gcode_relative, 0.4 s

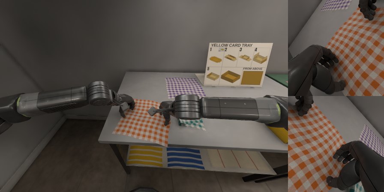R 466 -79 860, 0 0 -100, 98 17 0, 49, tips 15 15 124, 22 79 125, 4 79 125, -12 79 122, -27 81 109. L 500 114 860, -1 0 -100, -86 50 0, 49, tips 15 -15 124, 21 -79 125, 4 -79 125, -13 -79 121, -28 -81 110. Base. Head 3 32. Camera 165 5 1273, 75 4 -66, 5 -100 -1

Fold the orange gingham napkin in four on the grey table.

T1 G91 G1 X-0.1 Y-0.3 Z-4.9 A-0.2 B0.0 C0.0 S49.0
T2 G91 G1 X0.0 Y-0.1 Z-4.6 A0.0 B0.0 C0.0 S49.3
